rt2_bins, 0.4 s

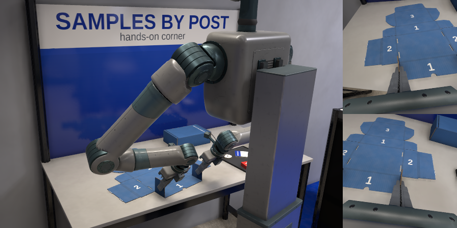R 336 -120 845, 58 0 -81, 0 -100 -1, 2. L 338 121 846, 58 0 -81, 0 -100 0, 2. Base. Camera -625 965 1589, 70 -65 -30, -67 -74 3

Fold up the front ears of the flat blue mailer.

0 136 126 135 129 168 130 248 134 126 135 128 166 130 248 128 128 128
